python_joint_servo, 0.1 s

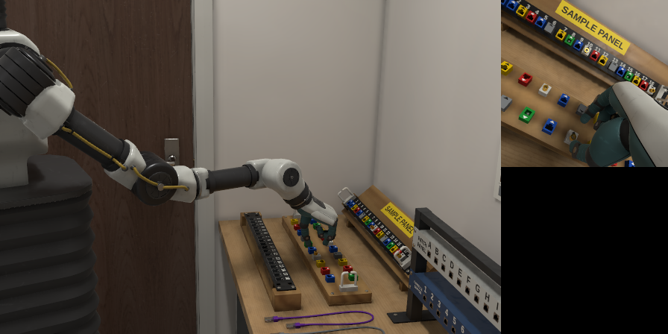R joints 43 -7 46 -13 -51 30, 677 -165 76, 5 17 -98, 95 -33 0, 15, tips 15 25 124, 15 68 125, 6 44 75, -10 40 66, -21 39 60. Torso joints 444. Base. Camera -138 -1315 677, 46 84 -28, 88 -47 1
arm.servo_j([0.748, -0.119, 0.798, -0.236, -0.897, 0.528])
arm.gripper.move(0.015)
arm.move_thumb(0.015, 0.025, 0.124)
arm.move_index(0.015, 0.068, 0.125)
arm.move_middle(0.006, 0.044, 0.075)
arm.move_ring(-0.010, 0.040, 0.066)
arm.move_little(-0.021, 0.039, 0.060)
torso.move(0.444)
base.move(0.000, 0.000, 0.000)

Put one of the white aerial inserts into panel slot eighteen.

arm.servo_j([0.766, -0.113, 0.680, -0.250, -0.798, 0.557])
arm.move_thumb(0.015, 0.026, 0.125)
arm.move_index(0.016, 0.068, 0.125)
arm.move_ring(-0.010, 0.040, 0.067)
